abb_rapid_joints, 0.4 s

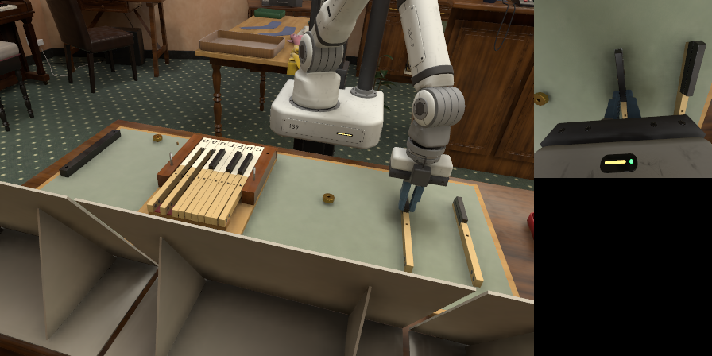R joints -31 36 104 0 41 31, 518 274 45, -1 0 -100, 0 100 0, 11. Torso joints 513. Base. Camera 1230 125 529, -81 -19 -55, -25 97 4
MoveAbsJ [-30.8,35.9,103.6,0.3,40.8,30.6], vmax, fine, tool0;
g_MoveTo 10.9;
Set_torso [512.9];
Set_base [0.0,0.0,0.0];

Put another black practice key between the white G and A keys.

MoveAbsJ [-30.8,34.7,103.5,0.3,42.1,30.3], vmax, fine, tool0;
g_MoveTo 0.1;
